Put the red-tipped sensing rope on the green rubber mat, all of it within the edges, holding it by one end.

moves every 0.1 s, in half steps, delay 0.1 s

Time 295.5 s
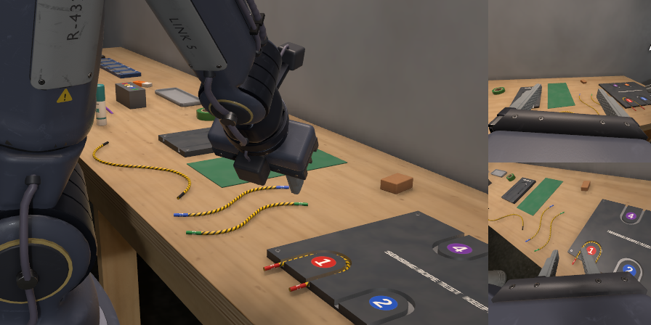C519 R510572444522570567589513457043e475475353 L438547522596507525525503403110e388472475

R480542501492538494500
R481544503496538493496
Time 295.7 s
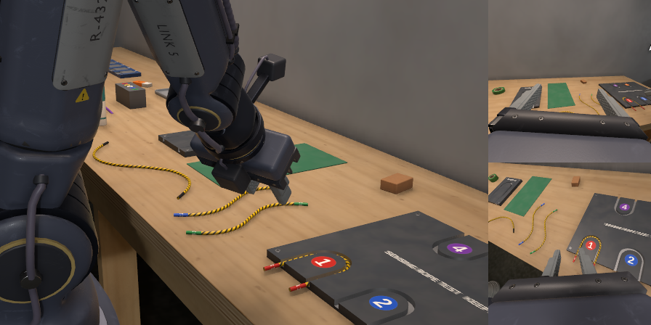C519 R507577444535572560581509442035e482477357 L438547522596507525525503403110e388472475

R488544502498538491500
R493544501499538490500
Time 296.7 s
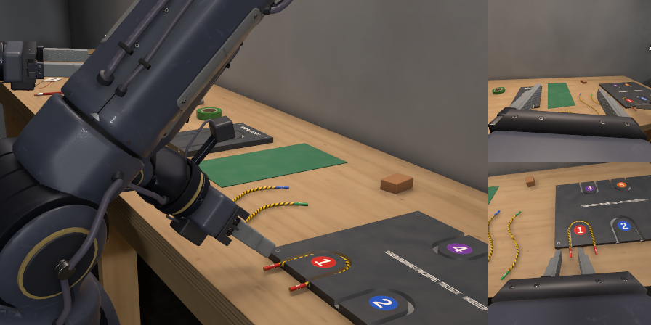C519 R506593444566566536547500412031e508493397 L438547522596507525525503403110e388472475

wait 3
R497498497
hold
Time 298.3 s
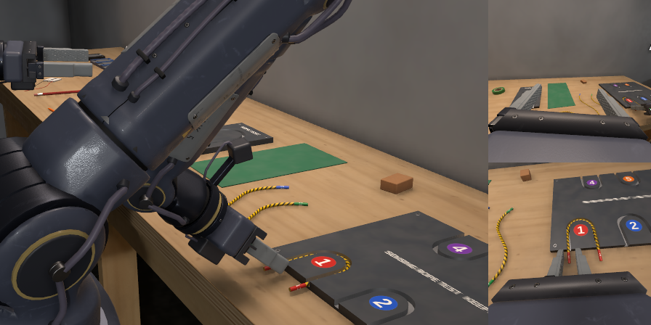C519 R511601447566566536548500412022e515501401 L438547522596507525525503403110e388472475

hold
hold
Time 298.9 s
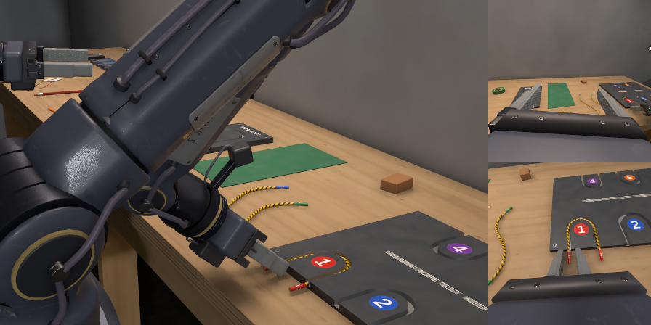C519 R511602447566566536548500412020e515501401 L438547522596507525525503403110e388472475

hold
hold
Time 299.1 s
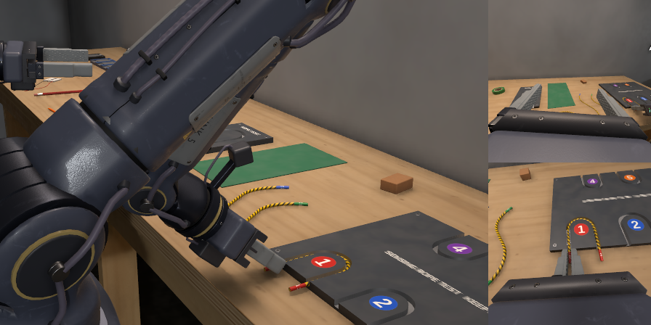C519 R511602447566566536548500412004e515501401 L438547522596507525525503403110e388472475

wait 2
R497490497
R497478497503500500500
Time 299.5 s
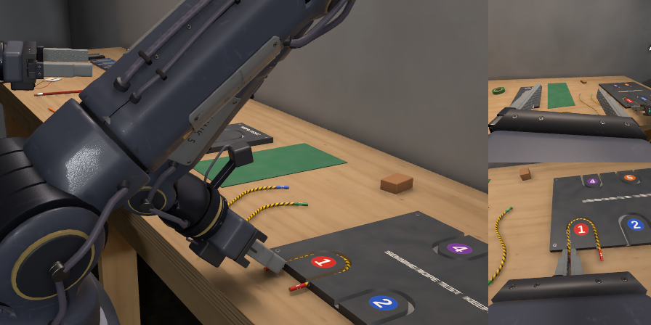C519 R511602447566566536548500412004e514501401 L438547522596507525525503403110e388472475

R499458498
R498440501502498499500
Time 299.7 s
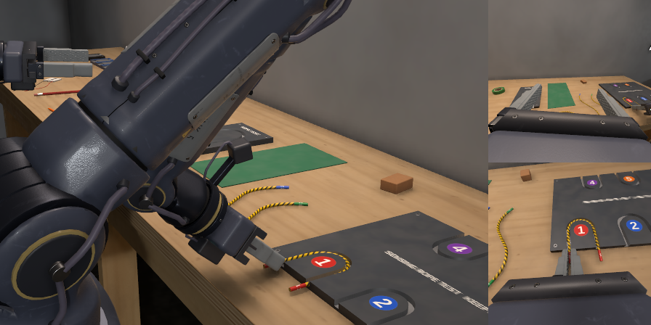C519 R511599447565566536548500412004e513498398 L438547522597507525525503403110e388472475

R498422507
R496410511
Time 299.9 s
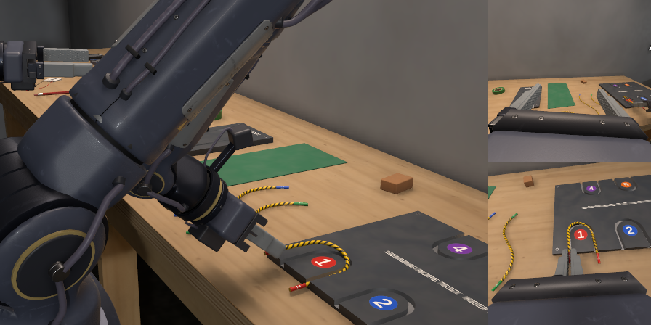C519 R511592447565566537549500413004e508491391 L438547522597507525525503403110e388472475

R497408518502498499500
R496408527502496499500
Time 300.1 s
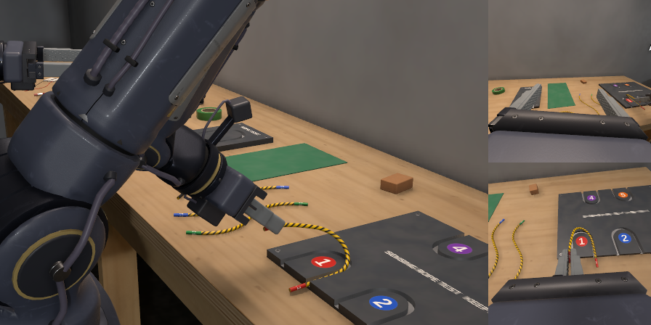C519 R511586448566566537549500413004e504487387 L438547522597507525525503403110e388472475

R495426535
R494442539
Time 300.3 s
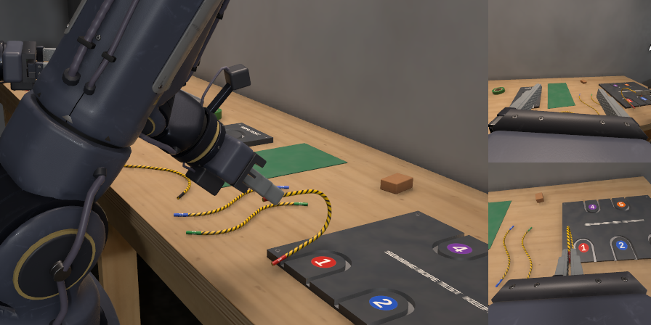C519 R511576451565565538550500413004e498482380 L438547522597507525525503403110e388472475

R496464532502498499500
R498480523
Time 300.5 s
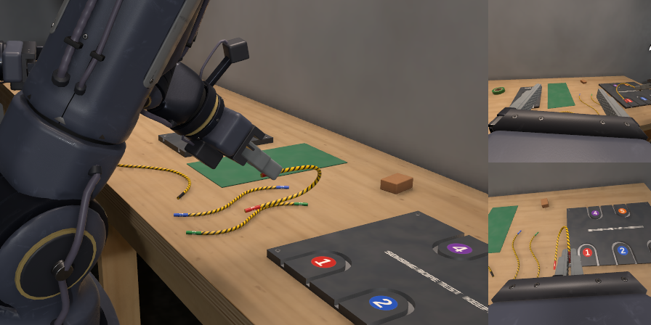C519 R510569456565565539551500414004e495480378 L438547522597507525525503403110e388472475

R499492508
hold
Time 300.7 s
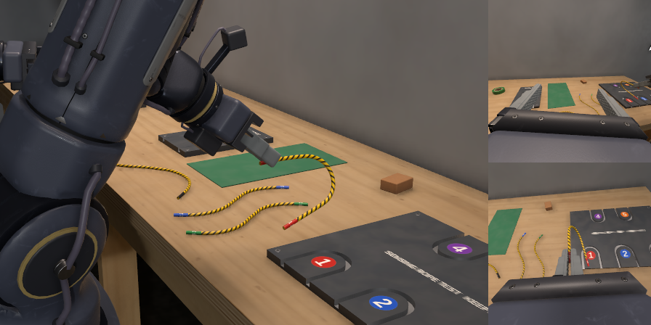C519 R510568458565565539551501414004e495480379 L438547522597507525525503403110e388472475

hold
R499500498
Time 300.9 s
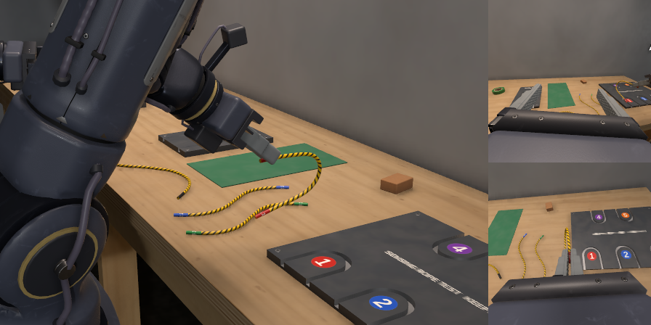C519 R510567458565565539551501414004e495480379 L438547522597507525525503403110e388472475

hold
hold
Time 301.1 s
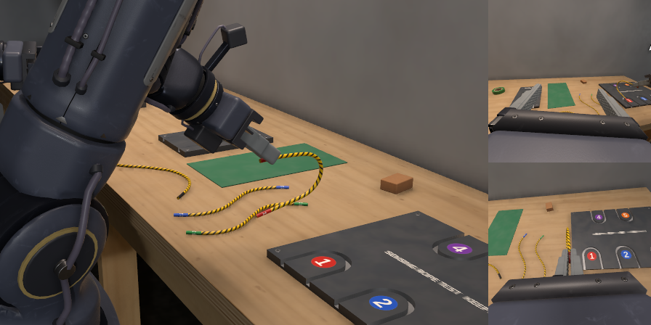C519 R510567458565565540551501414004e495480379 L438547522597507525525503403110e388472475

hold
hold
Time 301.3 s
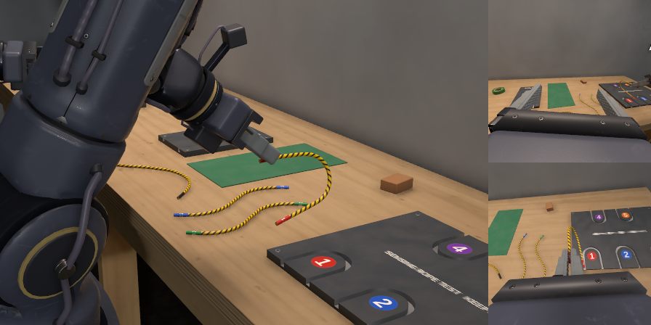C519 R510567458565565539551501414004e495480379 L438547522597507525525503403110e388472475

hold
hold
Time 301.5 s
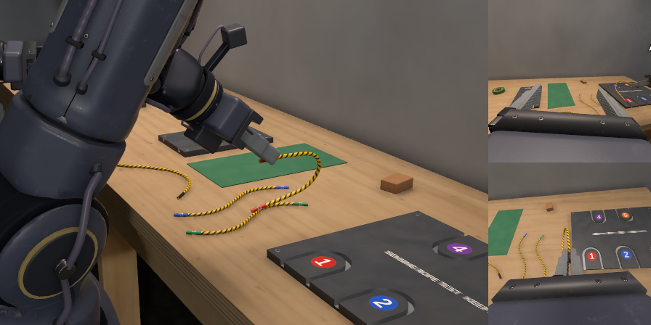C519 R510567458565565539551501414004e495480379 L438547522596507525525503403110e388472475

hold
hold
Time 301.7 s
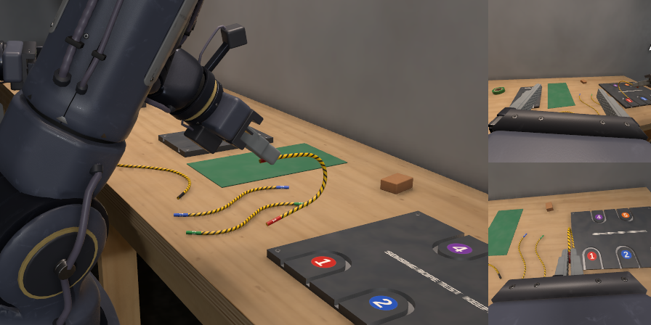C519 R510567458565565539551501414004e495480379 L438547522596507525525503403110e388472475

hold
hold
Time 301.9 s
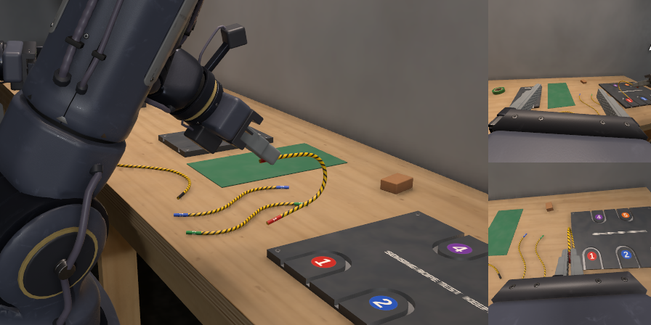C519 R510568458565565539551501414004e495480379 L438547522596507525525503403110e388472475

hold
hold
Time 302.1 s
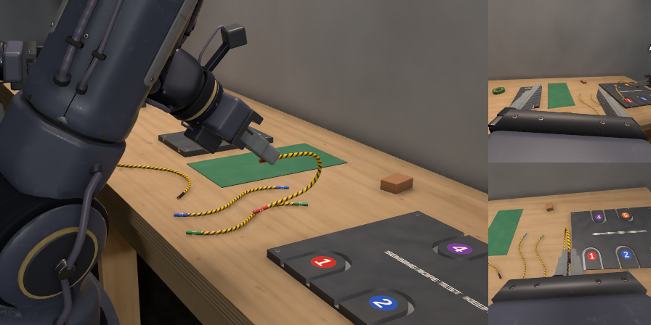C519 R510568458565565539551501414004e495480379 L438547522597507525525503403110e388472475

hold
hold
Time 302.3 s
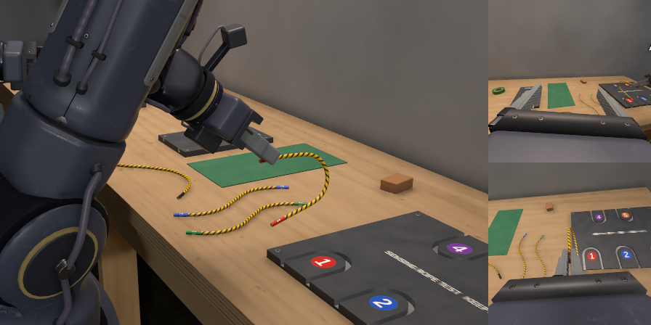C519 R510567458565565539551501414004e495480379 L438547522596507525525503403110e388472475

hold
hold
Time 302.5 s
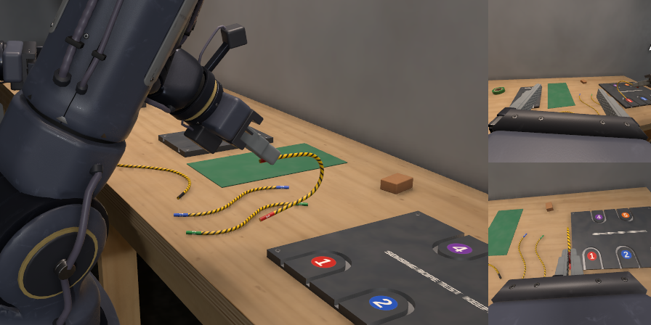C519 R510567458565565539551501414004e495480379 L438547522596507525525503403110e388472475

hold
hold
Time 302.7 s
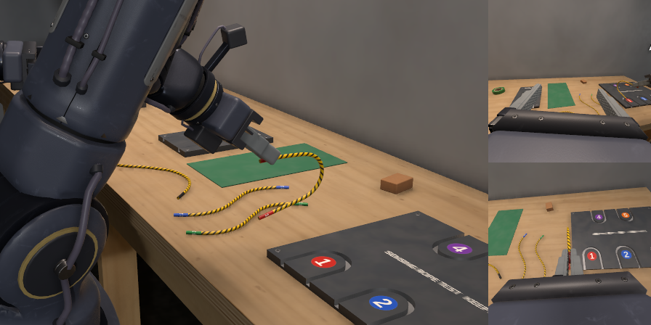C519 R510567458565565539551501414004e495480379 L438547522596507525525503403110e388472475

hold
hold
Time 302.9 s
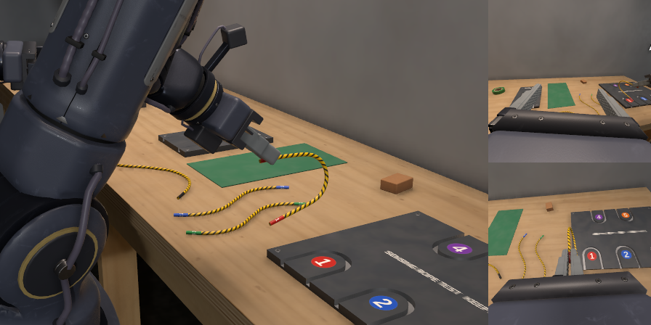C519 R510567458565565539551501414004e495480379 L438547522596507525525503403110e388472475

hold
hold
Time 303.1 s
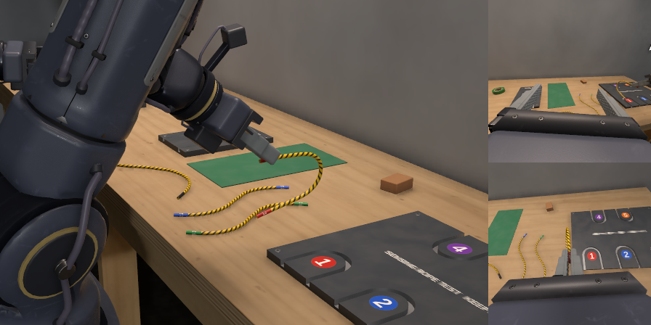C519 R510567458565565539551501414004e495480379 L438547522597507525525503403110e388472475

hold
hold
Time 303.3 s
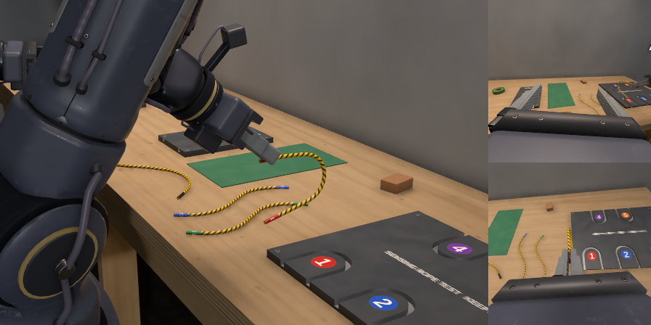C519 R510567458565565539551501414004e495480379 L438547522597507525525503403110e388472475

hold
hold
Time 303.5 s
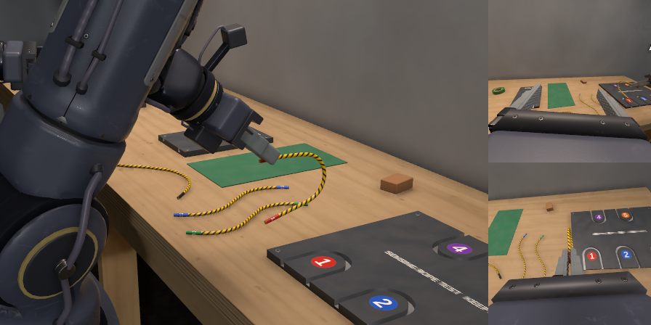C519 R510567458565565539551501414004e495480379 L438547522596507525525503403110e388472475

hold
R499498508
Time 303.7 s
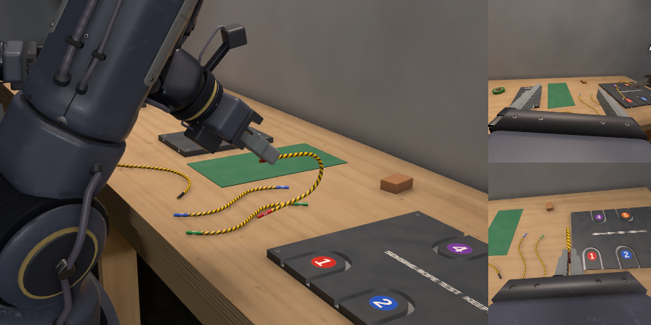C519 R510567458565565539551501414004e495480379 L438547522597507525525503403110e388472475

R500498521500498500500
R501496541502496499500
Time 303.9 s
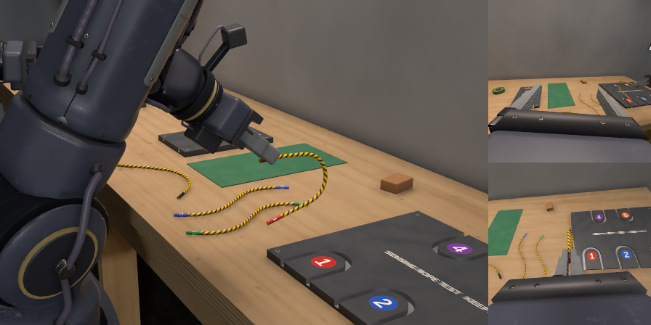C519 R510567459565565539551501414004e496481380 L438547522596507525525503403110e388472475

R502494561502494496500
R502494584502492496500
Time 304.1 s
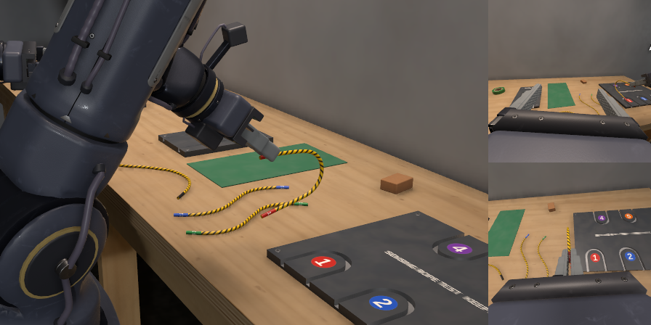C519 R510567464565564541553501415004e497482385 L438547522596507525525503403110e388472475

R504496601502490496500
R505496615503490497500e526540580
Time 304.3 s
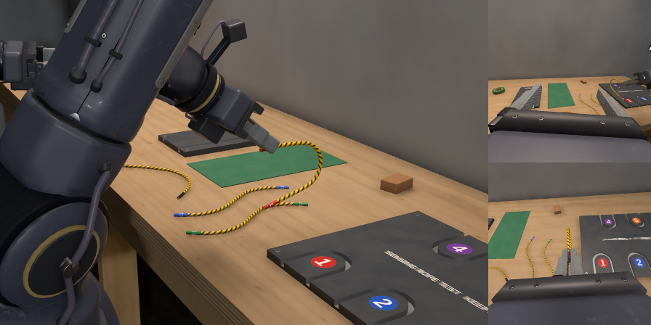C519 R510567473565563543555500417004e500485392 L438547522596507525525503403110e388472475

R505498618505490496500
R505500618505488496500
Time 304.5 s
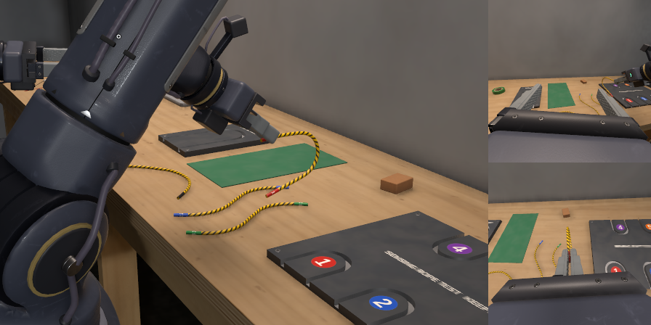C519 R511567485564562545558500418004e502489401 L438547522596507525525503403110e388472475

R506502620503488495500
R505504618505488496500
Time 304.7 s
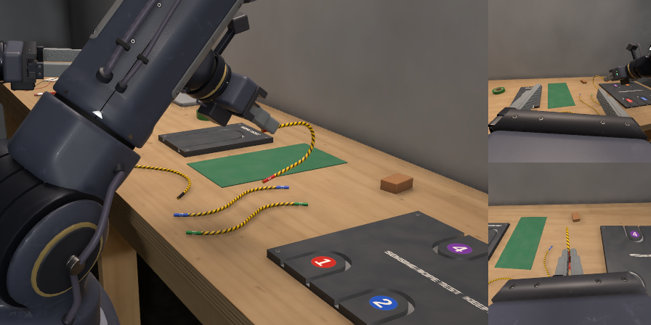C519 R512567498563561548561500421004e502494409 L438547522596507525525503403110e388472475

R504508620505488496500
R501516617505488496500
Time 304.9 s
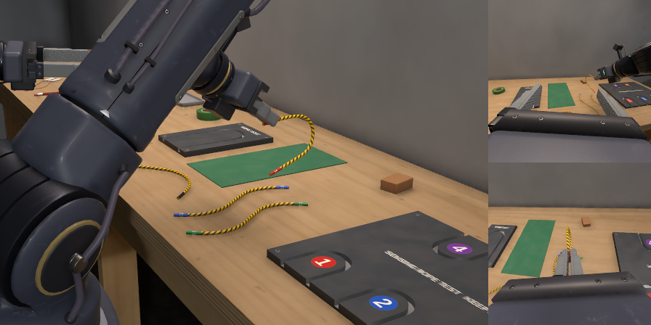C519 R512568510562560551564500423004e502499417 L438547522596507525525503403110e388472475

R500522615505488496500
R493528607506488495500
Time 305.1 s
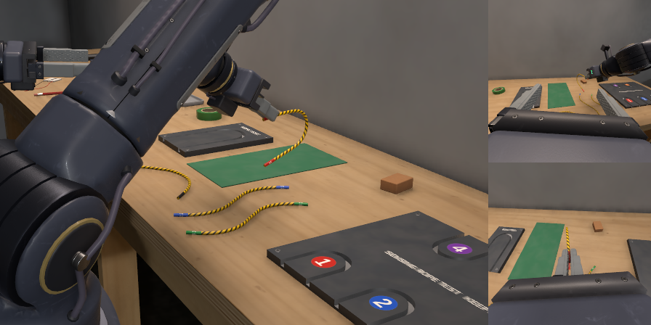C519 R513570523561558554567500425004e501505426 L438547522596507525525503403110e388472475

R488534598505490496500
R480544582505492496500
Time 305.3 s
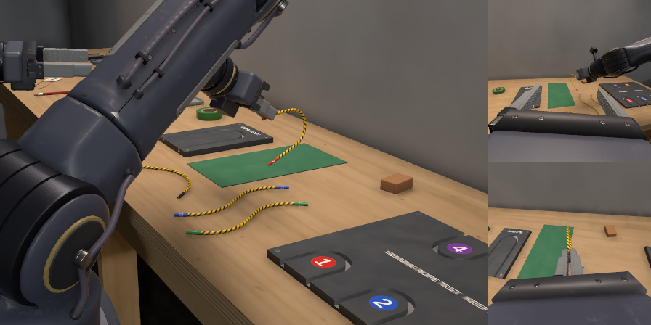C519 R512573533559557557569500428004e498511433 L438547522596507525525503403110e388472475

R476550565503492497500
R470550548
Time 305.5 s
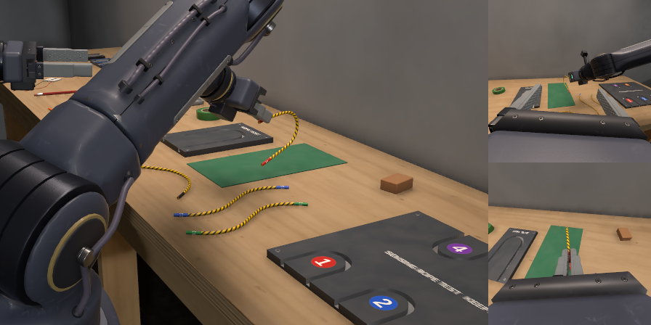C519 R510578542559555559571500430004e496517439 L438547522596507525525503403110e388472475

R471548537
R468546530
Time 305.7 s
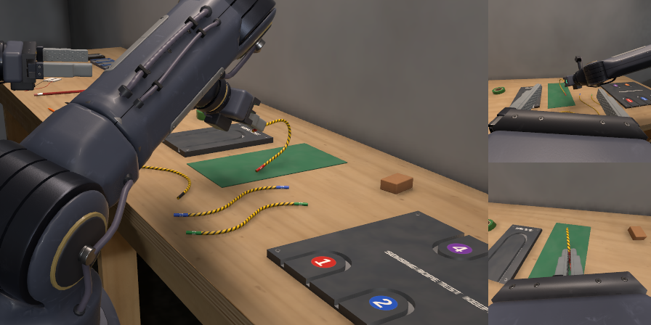C519 R507583547558555560572500431004e493522443 L438547522596507525525503403110e388472475

R469544526
R471540522
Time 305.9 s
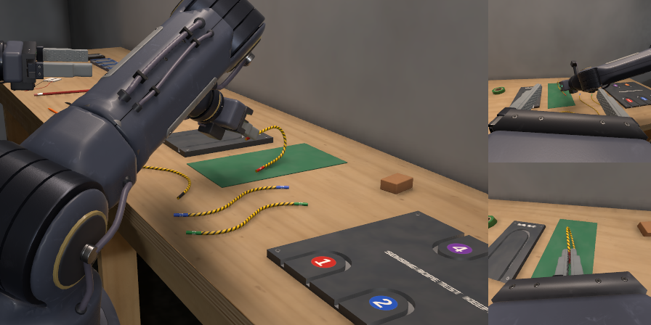C519 R504588550558555560572500431004e490526446 L438547522596507525525503403110e388472475

R476540518
R479540512
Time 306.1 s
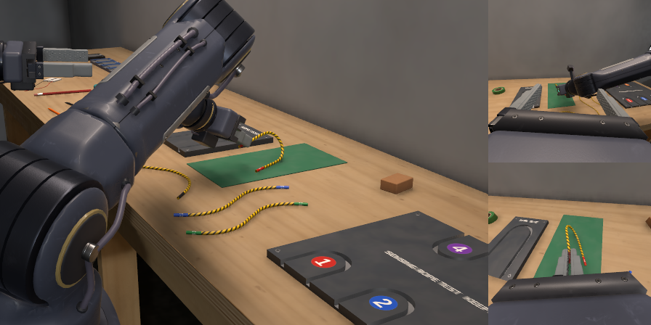C519 R501593552558555560572500431004e488529449 L438547522596507525525503403110e388472475

R484536508
R488530505
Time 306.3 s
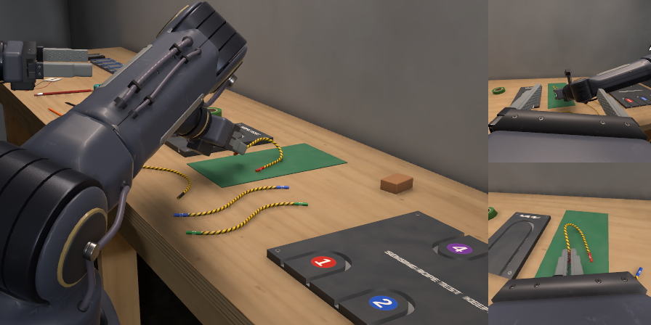C519 R499597554558555560572500431004e486532450 L438547522596507525525503403110e388472475

R494522502
R497512500
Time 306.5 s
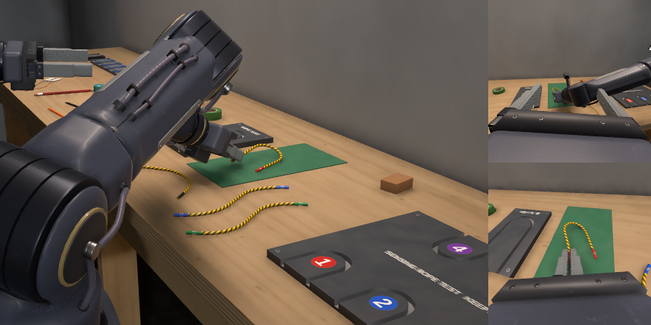C519 R498600554558555560572500431004e485534451 L438547522596507525525503403110e388472475

hold
hold
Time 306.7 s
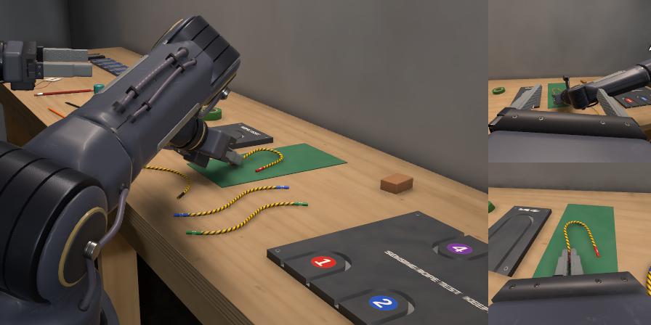C519 R498601555558555560572500431004e485535451 L438547522596507525525503403110e388472475

hold
R500498497502500499518
hold
